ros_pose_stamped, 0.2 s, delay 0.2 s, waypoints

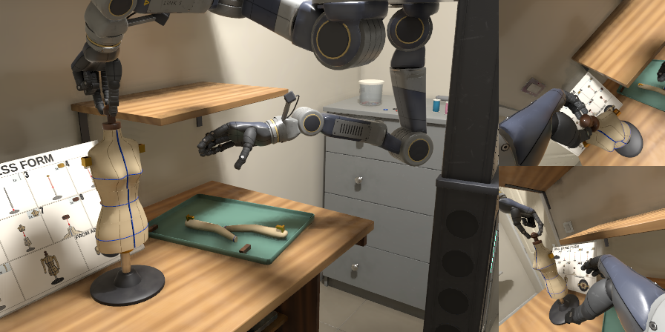R 398 167 253, 13 86 -49, 95 3 31, 88, tips 15 -5 124, 21 98 126, 4 98 125, -12 99 122, -28 99 105. L 498 393 395, 0 0 -100, -92 39 0, 23, tips 15 -27 124, 24 -67 125, 6 -64 125, -10 -43 56, -22 -42 51. Base. Camera -227 1043 560, 51 -81 -30, -85 -52 -3
right_pose: {position: {x: 0.3984, y: 0.1667, z: 0.2528}, orientation: {x: -0.544, y: -0.671, z: -0.435, w: 0.254}}
right_gripper: {position: 0.0877}
right_thumb: {thumb_x: 0.0150, thumb_y: -0.0046, thumb_z: 0.1245}
right_index: {index_x: 0.0210, index_y: 0.0982, index_z: 0.1258}
right_middle: {middle_x: 0.0041, middle_y: 0.0980, middle_z: 0.1253}
right_ring: {ring_x: -0.0124, ring_y: 0.0988, ring_z: 0.1217}
right_little: {little_x: -0.0282, little_y: 0.0992, little_z: 0.1051}
left_pose: {position: {x: 0.4984, y: 0.3930, z: 0.3948}, orientation: {x: -0.551, y: 0.834, z: 0.000, w: 0.000}}
left_gripper: {position: 0.0232}
left_thumb: {thumb_x: 0.0153, thumb_y: -0.0273, thumb_z: 0.1245}
left_index: {index_x: 0.0244, index_y: -0.0668, index_z: 0.1252}
left_middle: {middle_x: 0.0064, middle_y: -0.0643, middle_z: 0.1253}
left_ring: {ring_x: -0.0104, ring_y: -0.0430, ring_z: 0.0558}
left_little: {little_x: -0.0217, little_y: -0.0416, little_z: 0.0506}
base: {forward: 0.0000, left: 0.0000, turn_left: 0.000}

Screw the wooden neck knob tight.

right_pose: {position: {x: 0.4457, y: 0.2426, z: 0.2328}, orientation: {x: -0.572, y: -0.615, z: -0.442, w: 0.315}}
right_thumb: {thumb_x: 0.0152, thumb_y: -0.0043, thumb_z: 0.1249}
right_index: {index_x: 0.0210, index_y: 0.0983, index_z: 0.1258}
right_middle: {middle_x: 0.0041, middle_y: 0.0982, middle_z: 0.1253}
right_ring: {ring_x: -0.0125, ring_y: 0.0987, ring_z: 0.1217}
right_little: {little_x: -0.0282, little_y: 0.0992, little_z: 0.1055}
left_pose: {position: {x: 0.4984, y: 0.3930, z: 0.3948}, orientation: {x: -0.632, y: 0.775, z: 0.000, w: -0.001}}
left_gripper: {position: 0.0373}
left_thumb: {thumb_x: 0.0153, thumb_y: -0.0207, thumb_z: 0.1244}
left_index: {index_x: 0.0234, index_y: -0.0728, index_z: 0.1251}
left_middle: {middle_x: 0.0064, middle_y: -0.0732, middle_z: 0.1253}
left_ring: {ring_x: -0.0104, ring_y: -0.0410, ring_z: 0.0618}
left_little: {little_x: -0.0217, little_y: -0.0396, little_z: 0.0556}
base: {forward: 0.0000, left: 0.0001, turn_left: 0.000}
